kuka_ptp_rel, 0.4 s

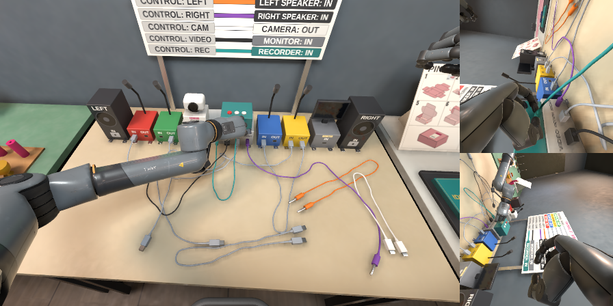R joints 9 58 35 98 -84 78 100, 527 -408 394, 72 -5 -69, 31 91 26, 8, tips 17 29 107, 25 64 108, 6 44 75, -13 41 66. L joints 48 43 -71 95 6 -20 10, 651 -21 95, 73 -6 -68, -11 97 -21, 0, tips 17 -37 108, 25 -59 109, 6 -45 63, -14 -43 56. Torso joints 631. Base. Head 0 50. Camera 127 0 601, 64 0 -77, 0 -100 0

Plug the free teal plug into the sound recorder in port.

R: PTP_REL {A1 0.07, A2 0.01, A3 -0.10, A4 -0.09, A5 -0.02, A6 -0.03, A7 -0.03}
R: GRIP(8.5)
L: PTP_REL {A1 -2.10, A2 -1.88, A3 2.19, A4 -2.30, A5 -3.79, A6 1.37, A7 -0.80}
L: GRIP(0.4)
L: SET_thumb({thumb_x 0.0, thumb_y -1.0, thumb_z -1.0})
L: SET_index({index_x 0.0, index_y 2.0, index_z -1.0})
